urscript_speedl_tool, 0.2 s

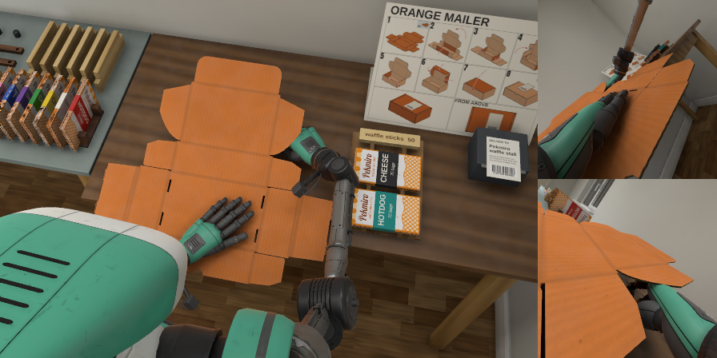R 41 1132 774, -28 87 40, -50 -49 72, 0, tips 33 78 94, 28 110 122, 6 41 64, -10 37 59, -22 37 54. L -108 1187 556, 39 79 48, -64 61 -47, 31, tips 56 -104 74, 27 -144 96, 5 -155 100, -17 -147 95, -40 -124 84. Base. Camera 1890, 0 85 52, 100 1 0

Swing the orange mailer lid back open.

speedl(in_tool([0.005, 0.014, -0.035, -0.11, 0.11, -0.18]), a=5) # right
rq_move(255) # right
set_thumb([0.000, 0.000, 0.000]) # right
set_index([0.000, 0.000, 0.000]) # right
set_middle([0.000, 0.000, 0.000]) # right
set_ring([0.000, 0.000, 0.000]) # right
set_little([0.000, 0.000, 0.000]) # right
speedl(in_tool([0.014, 0.025, -0.024, -0.58, 0.23, -0.13]), a=5) # left
rq_move(177) # left
set_thumb([0.000, 0.000, 0.000]) # left
set_index([0.000, 0.000, 0.000]) # left
set_middle([-0.003, 0.006, 0.003]) # left
set_ring([-0.001, 0.006, 0.004]) # left
set_little([0.001, 0.003, 0.006]) # left
set_base([0.000, 0.000, 0.00])
